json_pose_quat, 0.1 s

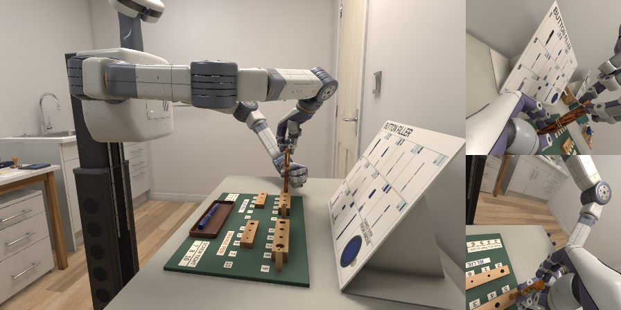R 549 27 978, -4 3 -100, -62 79 5, 20, tips 15 29 125, 24 64 125, 6 65 126, -10 40 66, -22 39 60. L 550 33 888, -39 -92 1, -92 39 8, 8, tips 16 -34 124, 25 -57 126, 7 -58 125, -10 -43 56, -22 -41 51. Base. Camera 570 -825 1121, -22 96 -18, 97 22 -3
{"right": {"position": [0.549, 0.027, 0.978], "rotation": [0.016, 0.327, -0.945, -0.019], "gripper": 0.020, "thumb": [0.015, 0.029, 0.125], "index": [0.024, 0.064, 0.125], "middle": [0.006, 0.065, 0.126], "ring": [-0.010, 0.040, 0.066], "little": [-0.022, 0.039, 0.060]}, "left": {"position": [0.550, 0.033, 0.888], "rotation": [0.607, 0.413, -0.569, 0.370], "gripper": 0.008, "thumb": [0.016, -0.034, 0.124], "index": [0.025, -0.057, 0.126], "middle": [0.007, -0.058, 0.125], "ring": [-0.010, -0.043, 0.056], "little": [-0.022, -0.041, 0.051]}, "base": [0.000, 0.000, 0.000]}

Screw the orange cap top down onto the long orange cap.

{"right": {"position": [0.549, 0.027, 0.979], "rotation": [0.012, 0.528, -0.849, -0.019], "ring": [-0.010, 0.041, 0.066], "little": [-0.021, 0.039, 0.060]}, "left": {"position": [0.549, 0.034, 0.888], "gripper": 0.000, "thumb": [0.018, -0.058, 0.115], "index": [0.022, -0.045, 0.121], "middle": [0.006, -0.047, 0.119], "little": [-0.021, -0.041, 0.051]}}
